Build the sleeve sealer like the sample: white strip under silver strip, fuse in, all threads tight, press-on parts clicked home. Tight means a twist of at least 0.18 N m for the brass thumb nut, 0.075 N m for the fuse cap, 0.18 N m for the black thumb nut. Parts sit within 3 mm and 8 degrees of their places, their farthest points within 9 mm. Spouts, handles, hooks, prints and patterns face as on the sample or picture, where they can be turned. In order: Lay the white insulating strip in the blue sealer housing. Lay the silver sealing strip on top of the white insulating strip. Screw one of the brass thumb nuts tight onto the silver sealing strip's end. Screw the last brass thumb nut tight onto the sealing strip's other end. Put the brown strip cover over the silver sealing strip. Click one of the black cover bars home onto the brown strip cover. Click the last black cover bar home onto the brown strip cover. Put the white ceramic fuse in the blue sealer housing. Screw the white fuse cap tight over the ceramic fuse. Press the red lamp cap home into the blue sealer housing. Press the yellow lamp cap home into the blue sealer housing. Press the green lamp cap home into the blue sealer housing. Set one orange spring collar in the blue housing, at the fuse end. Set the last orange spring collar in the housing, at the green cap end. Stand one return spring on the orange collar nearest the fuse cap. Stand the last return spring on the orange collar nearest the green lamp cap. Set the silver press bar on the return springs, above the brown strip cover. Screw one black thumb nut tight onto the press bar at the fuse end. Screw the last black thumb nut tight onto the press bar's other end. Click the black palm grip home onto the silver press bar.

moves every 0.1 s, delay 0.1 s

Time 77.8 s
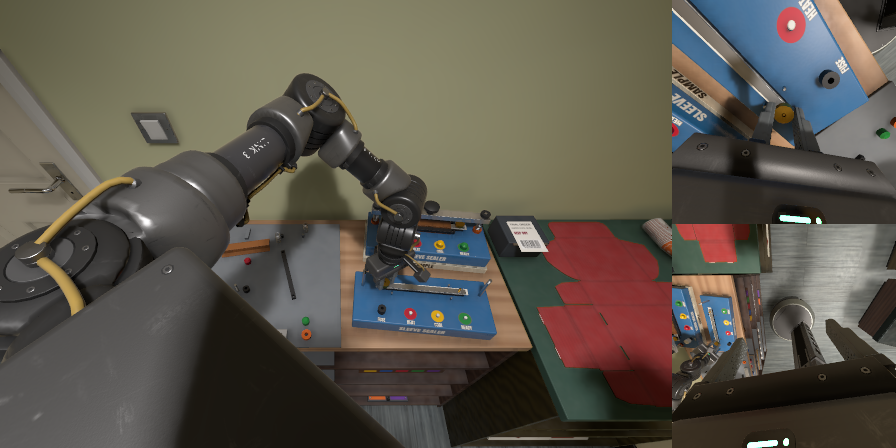C549 R605562245500600500523500403110e620487184 L530672348500600500413500451025e486562363 E540549

L500500500500514500500e495507501
L500500500500512500500
hold
hold
hold
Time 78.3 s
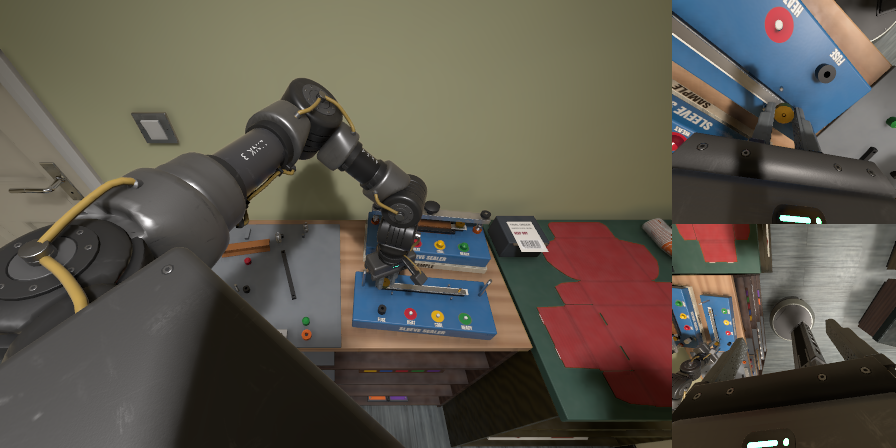C549 R605562245500600500523500403110e620487184 L530672348500600500407500463025e485564363 E540549

L500500500500501500510
hold
hold
hold
L500499500500487500500
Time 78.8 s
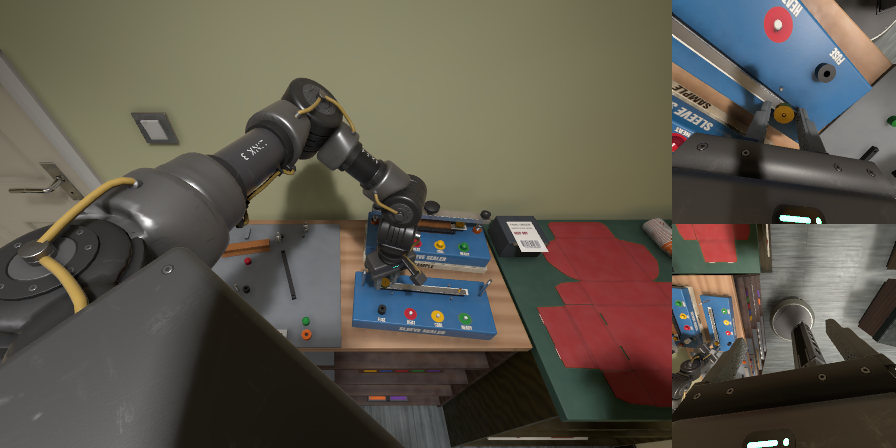C549 R605562245500600500523500403110e620487184 L530672348500600500407500464035e485564363 E540549

L500499500500465500500
L499500500500448500500
L499500500500442500500
L500500500500440500500
L500500500500440500500
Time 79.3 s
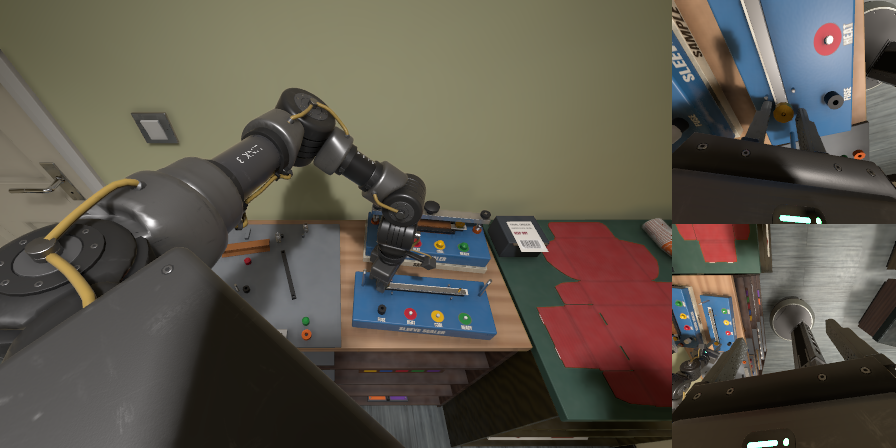C549 R605562245500600500523500403110e621487184 L530672348500600500463500407035e482569364 E540549

L500500500500440500500
L500500500500440500500
L500500500500441500500
L500500500500440500500
L500500500500440500500e496508499
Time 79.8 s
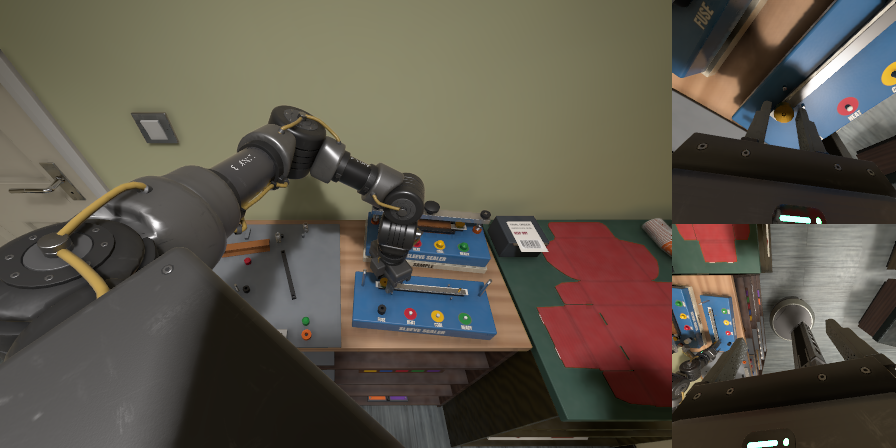C549 R605562245500600500523500403110e620487184 L530672348500600500562500421035e478576363 E540549

L500501499500440500500
L500500500500453500500
L499500500500475500500
hold
hold
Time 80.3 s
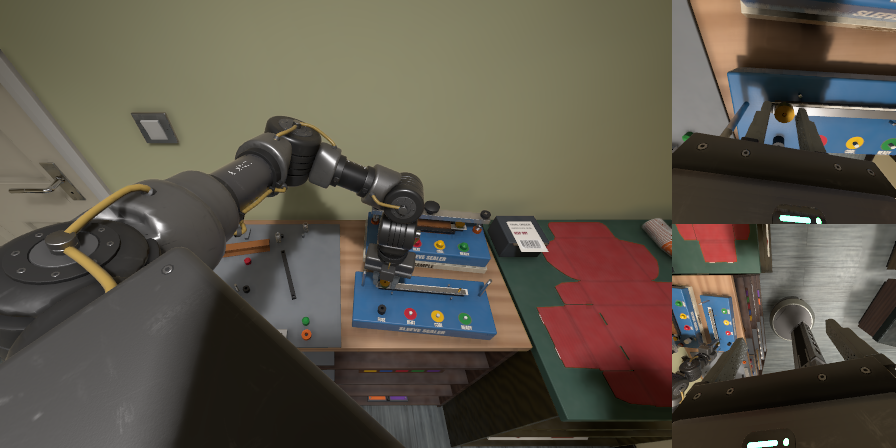C549 R605562245500600500523500403110e620487184 L530672348500600500597500474035e477579363 E540549

hold
L500500499500501500487
hold
hold
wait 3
L499500500500511500500
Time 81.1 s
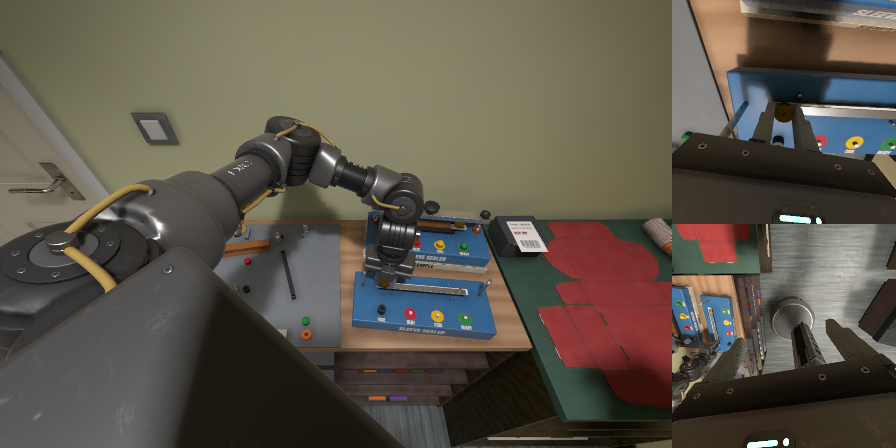C549 R605562245500600500523500403110e620487184 L530672348500600500596500473025e477579363 E540549

L499500500500522500500
L500500500500528500500
L500500500500499500506
hold
hold
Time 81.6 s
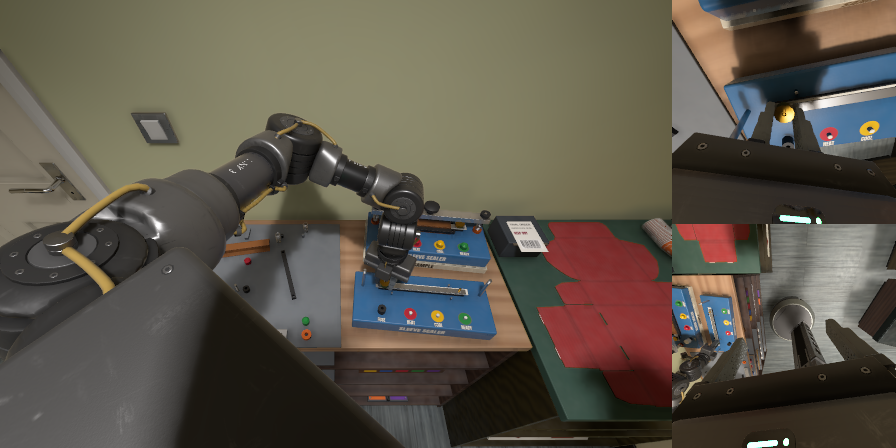C549 R605562245500600500523500403110e620487184 L530672348500600500591500459026e477578363 E540549

hold
hold
L499500500500504500504
L499500500500510500500
L499500500500513500500
L500500500500513500500
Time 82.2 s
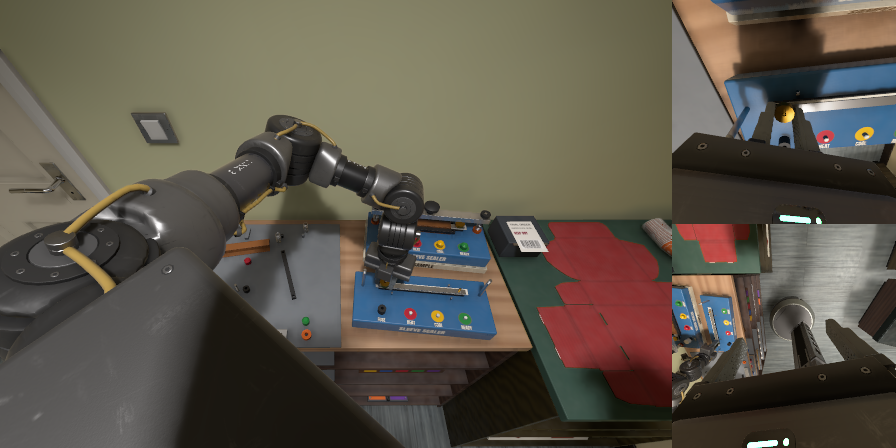C549 R605562245500600500523500403110e620487184 L530672348501600500589500454025e477578363 E540549

L500500500500509500500
hold
hold
L499500500500502500510
L499500500500502500509
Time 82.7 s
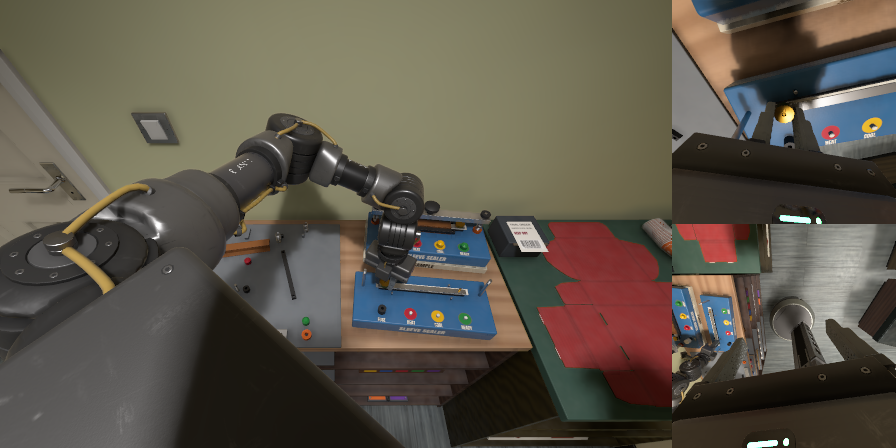C549 R605562245500600500523500403110e620487184 L530672348500600500585500447025e477578363 E540549

hold
hold
L500497500
L499484500500499500500e500486504
L497468501500498500500e498470508
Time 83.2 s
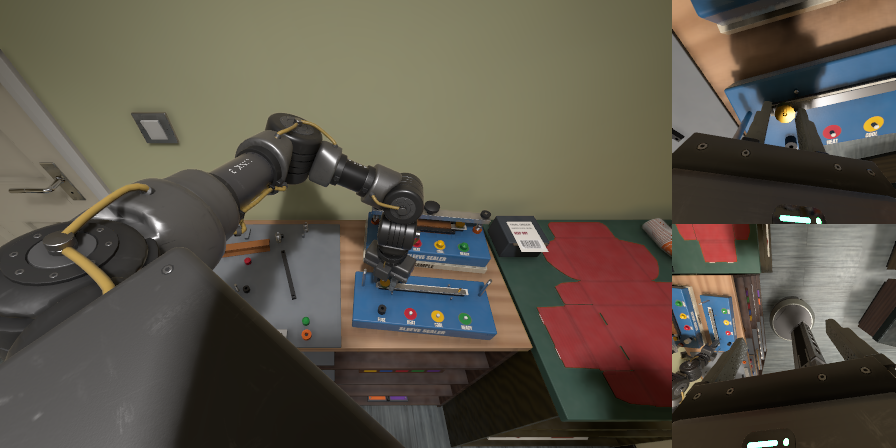C549 R605562245500600500523500403110e620487184 L530671348500600500584500446034e477576363 E540549

L487457504500497500500e489456512
L474456507500497500507e476456513
L460468511500497500500e462468512
L450481514500497500500
L444494516499496501500
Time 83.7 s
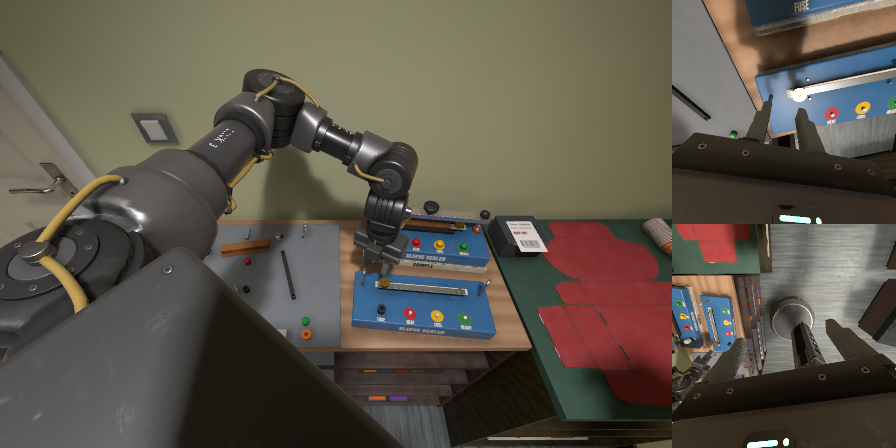C548 R605562245500600500523500403110e620487184 L518653351501600501586500450041e463559370 E540549

L443500517499496500500
L444505517500497500500
L445507516500497500500
L445509515500496501500
L445509516500496501500
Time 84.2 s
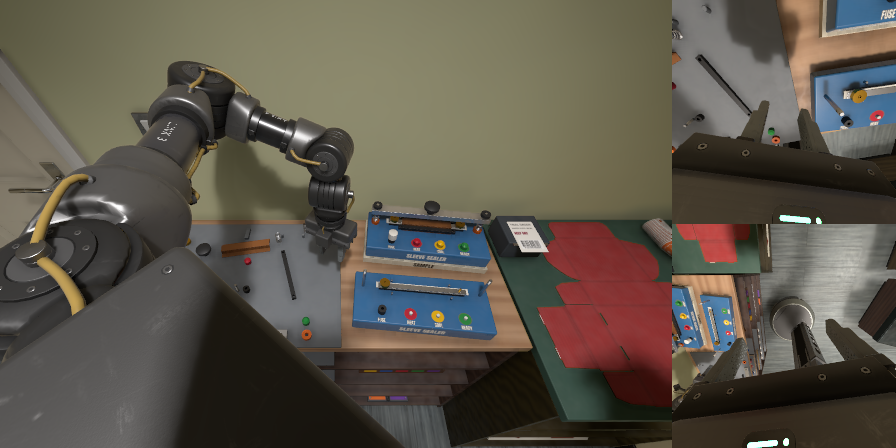C549 R605562245500600500523500403110e620487184 L490654359501600500589499455041e433559368 E540549

L444509516500496500500e449497486
L444509516500496500500e448497483
L444509516500496500500e452498481
L445509516500497500500
L445509516500497500500
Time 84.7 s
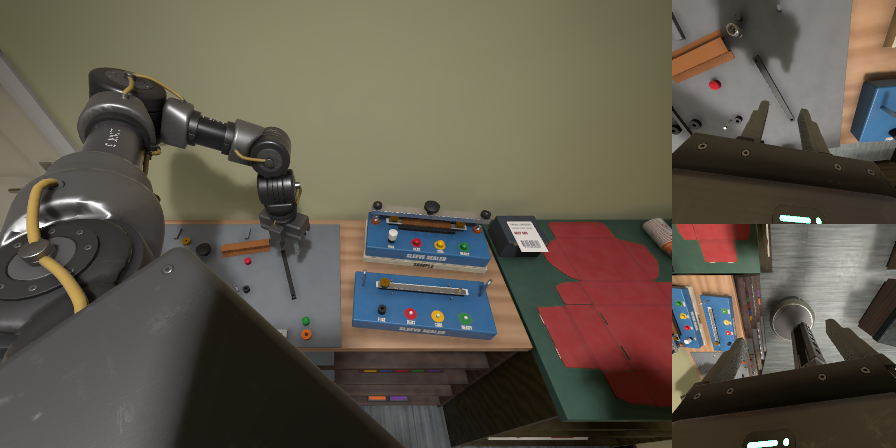C549 R605561245500600500523500403110e620487184 L462659367501600500592499461041e408558359 E540549

L445509516500496500500
L445509516500496500500
L445509517500496500500
L445508516501496501500
L445509516501496501500
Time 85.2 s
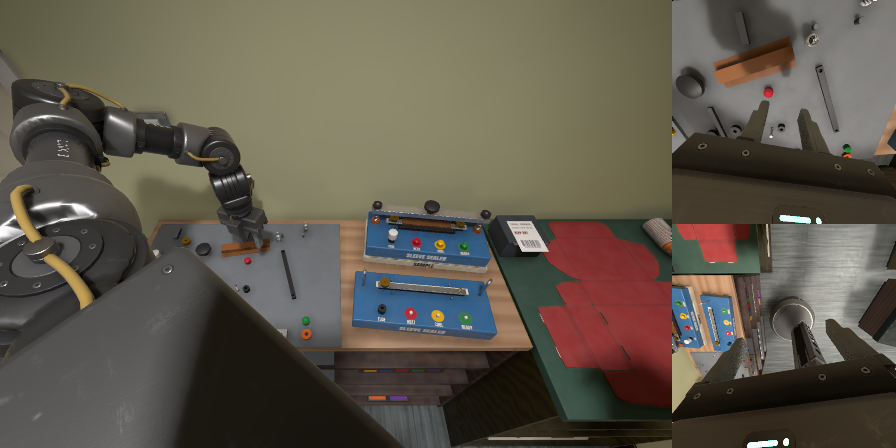C549 R605561245500600500523500403110e620487184 L435663376501600500595499467041e391558348 E540549

L445509516500497500500
L444509516500496500500
L445508516500496500500
L446509516501496500500
L445509516501497501500
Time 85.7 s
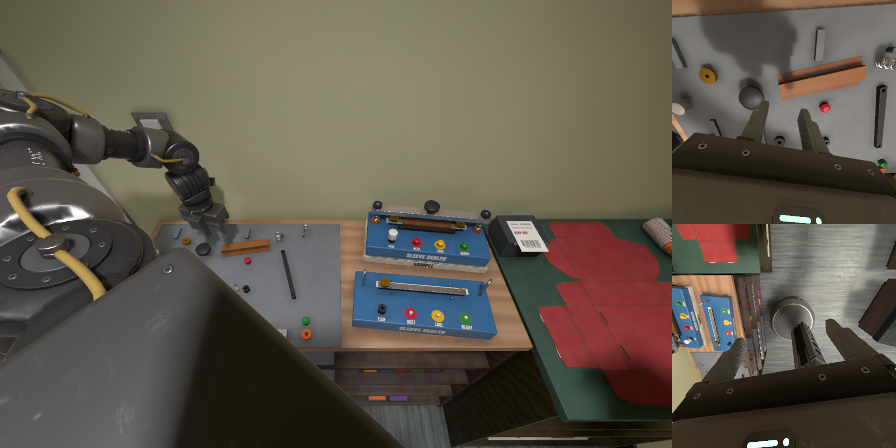C549 R605561245500600500523500403110e620487184 L407668384501600499596499474041e385557343 E540549

L445509516500497501500
L451509515500497500500
L459511512500497500500
L472515508
L485517504
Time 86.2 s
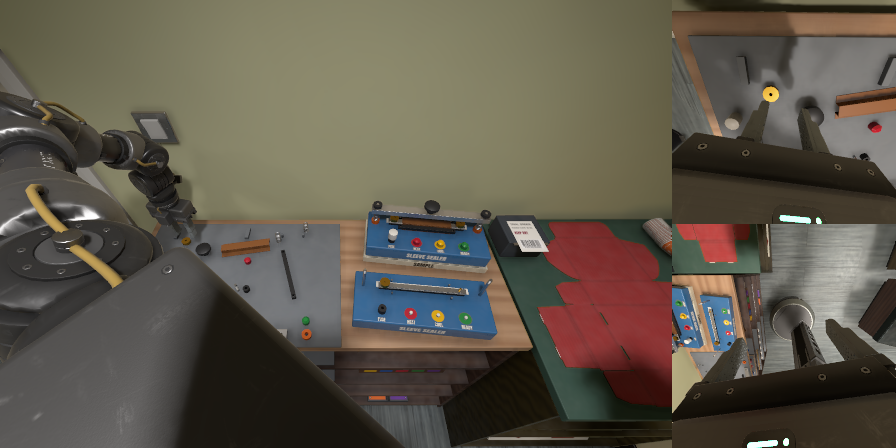C549 R605561245500600500523500403110e620487184 L383673391501600499598499479041e388561345 E540549

L496512501
L499505500
L501500500501499500500
hold
hold
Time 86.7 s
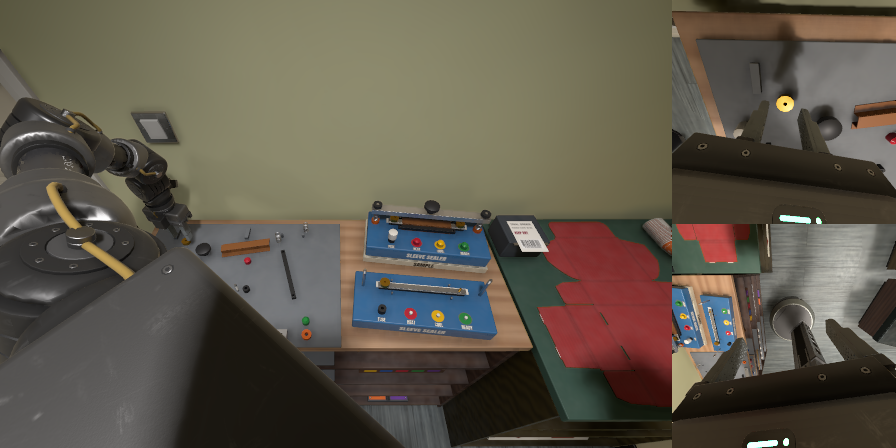C549 R605561245500600500523500403110e620487184 L380677392500600500598499480041e389563346 E540549

hold
L501507502
L501513502
L501517501
L500516501
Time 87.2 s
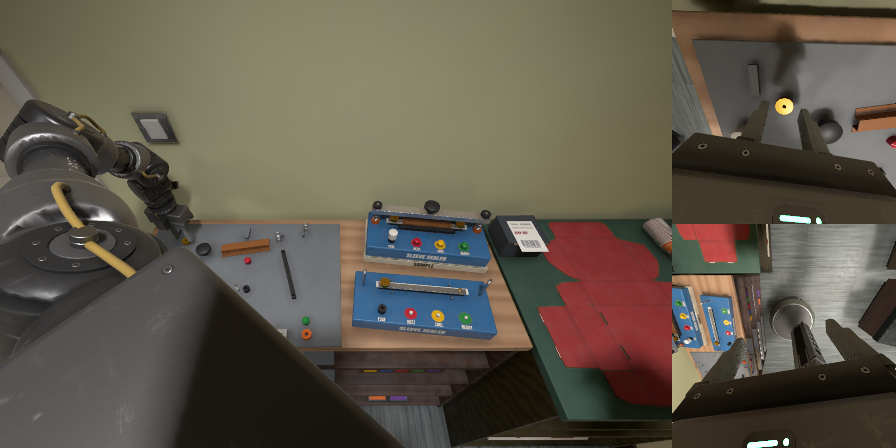C549 R605561245500600500523500403110e620487184 L381680392501600500598500480041e392566348 E540549

L500512501
L500506500
hold
hold
L500500500500501500478
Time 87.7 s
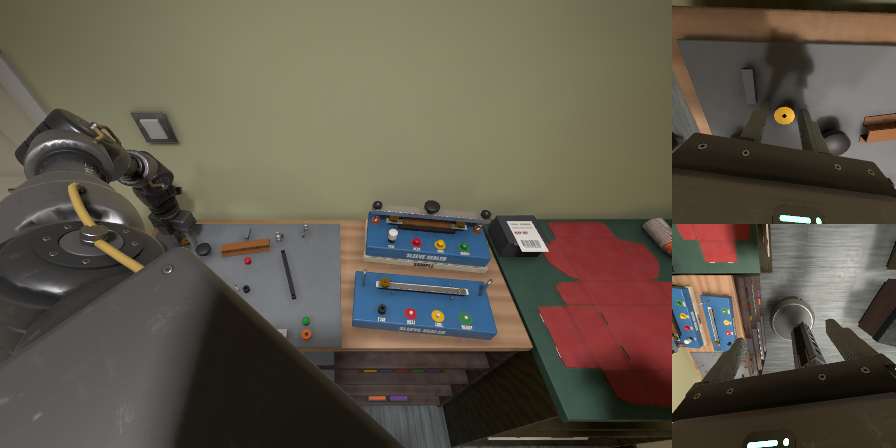C549 R605561245500600500523500403110e620487184 L381684392500600500598500480041e393569349 E540549

L500500500
hold
hold
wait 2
L500499500500500500494
hold
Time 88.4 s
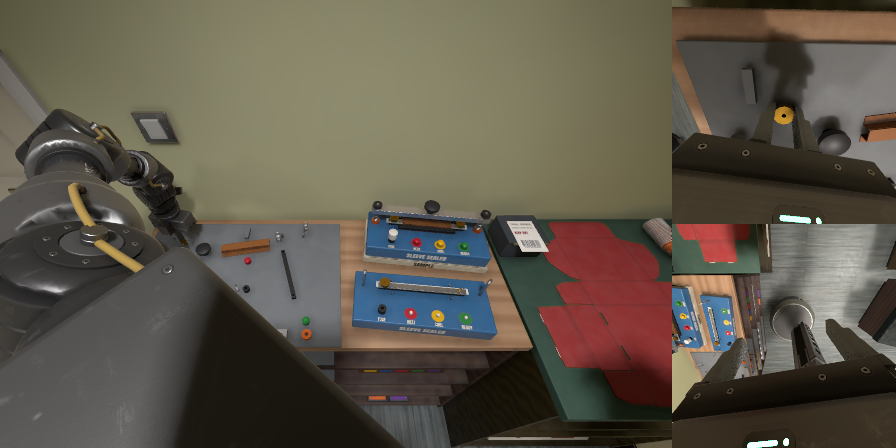C549 R605561245500600500523500403110e620487184 L381684392501600500598499479024e394569349 E540549

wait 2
L504485499500498500500
L511471497500496500500
L527468492500491500500
L544474488500486500500
L555480486500482500500
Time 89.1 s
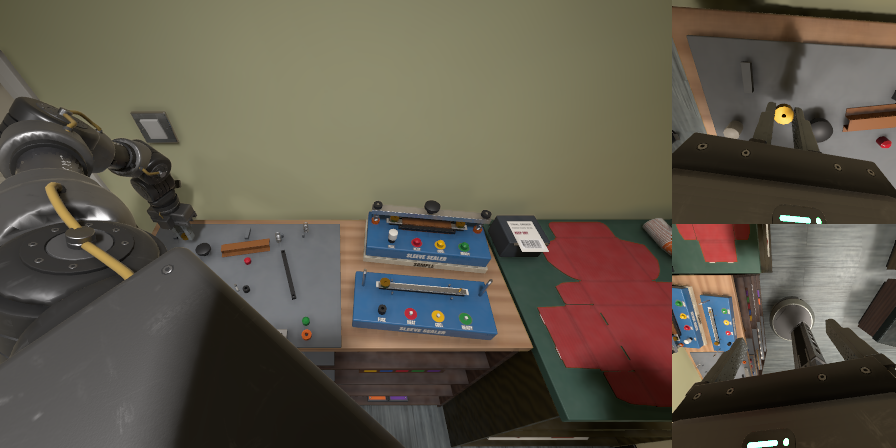C549 R605561245500600500523500403110e621487184 L388675391500600501599500488024e387560344 E540549

L558486486499481500500
L558490486499481500500
L559490486499481499500
L558490485500481499500e511498511
L558489485500480500500
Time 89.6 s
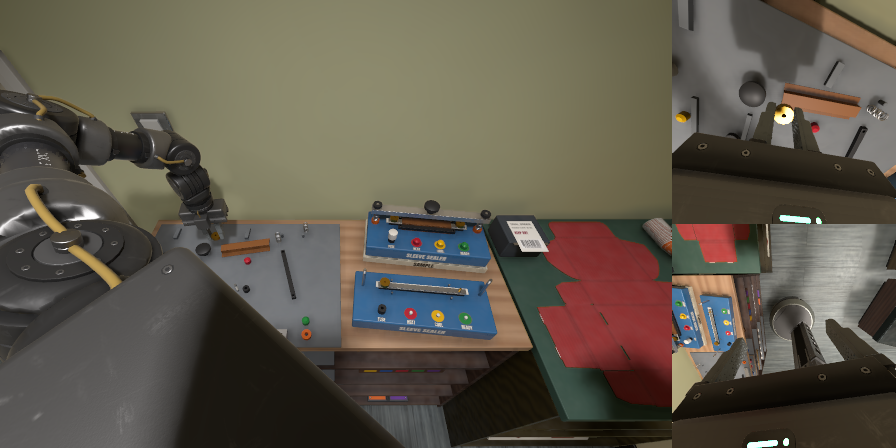C549 R605561245500600500523500403110e620487184 L419668382500600500597500524024e389559346 E540549

L558489485500480500500
L558490485499480500500
L558490486499481500500
L558490486499481500500
L557490485500481500500
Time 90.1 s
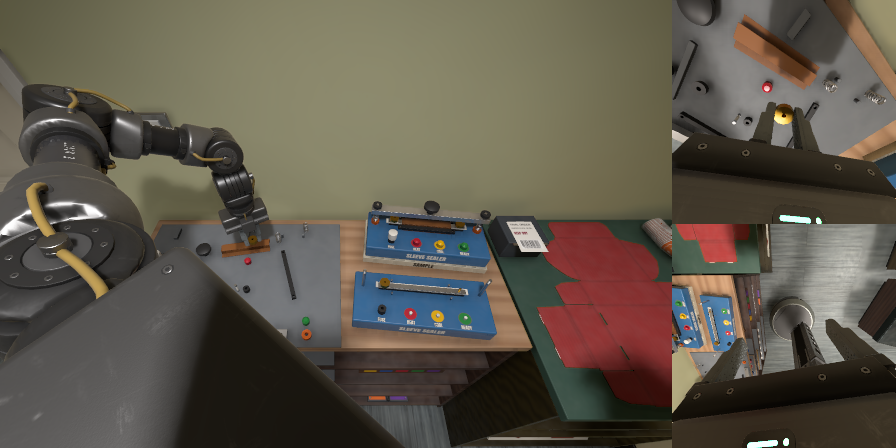C549 R605562245500600500523500403110e620487184 L446663376500600500586500552024e401561355 E540549

L558489485500480500500e540501522
L558489485500480500500
L557489486500480500500
L558490485500480500500
L559490486499480499500
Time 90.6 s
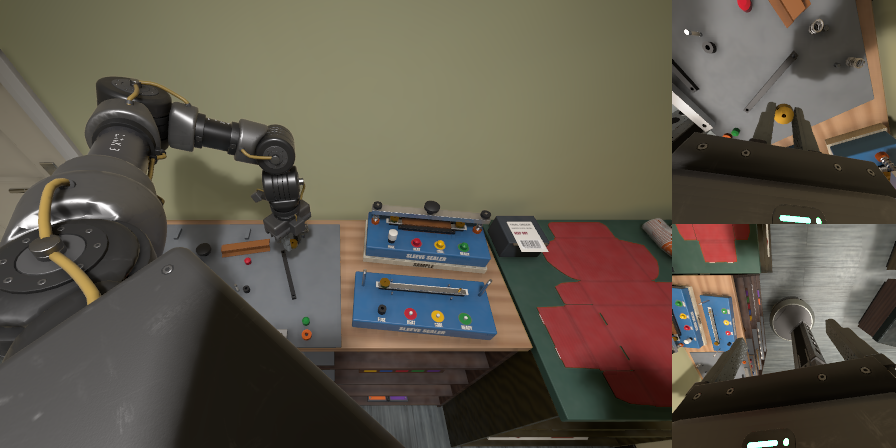C549 R605562245500600500523500403110e620487184 L475658369500600501563500578024e423562365 E540549

L558490485499481499500e554501512
L557490485500481500500e559491511
L558490485500480500500e561488508
L558490485500480500500e563488503
L558492485500481500500e559490499
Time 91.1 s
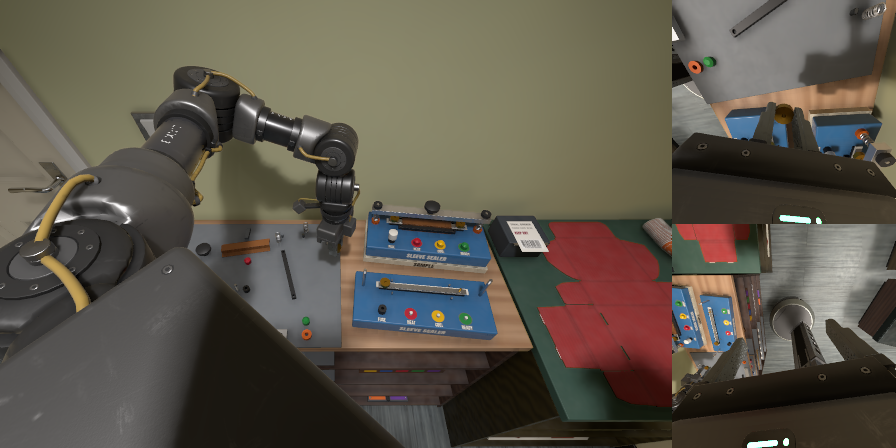C549 R605561245500600500523500403110e620487184 L504652361500600500534500594024e453559370 E540549

L558496485500481500500
L557501485500480500500
L559503486500480499500e560500486
L558508485500480499500e558500483
L558509486500481499500e557505479
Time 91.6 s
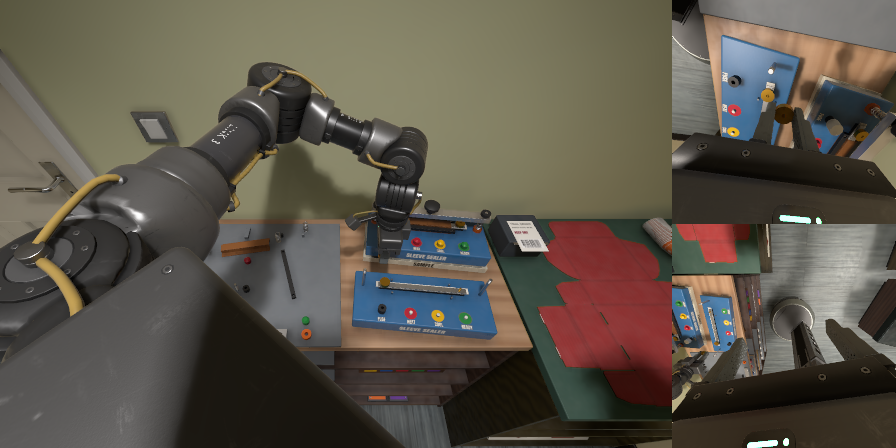C549 R605562245500600500523500403110e621487184 L537653353500600500497500600024e483559364 E540549

L558510485500481500500
L559507485500480499500
L557510485501481499500
L556510486501481500500
L552511487500482500500
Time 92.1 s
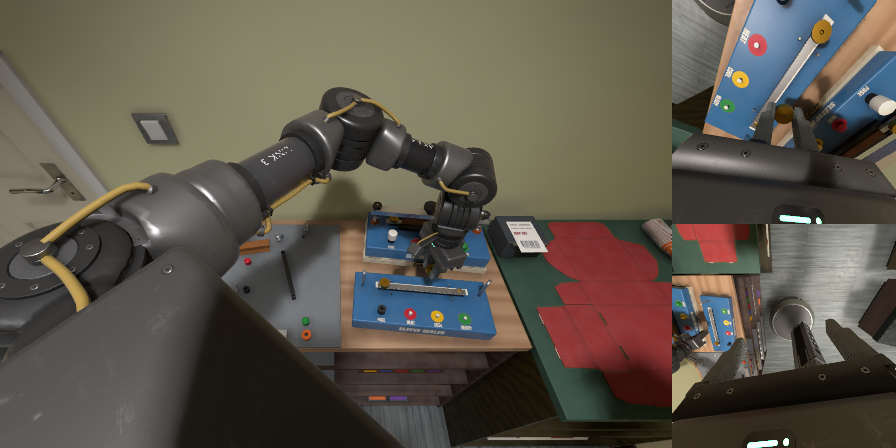C549 R605562245500600500523500403110e621487184 L563658346500600500467500594024e510565348 E540549

L544513489500485500500
L528518494501491499500
L512521498
L501515501
hold
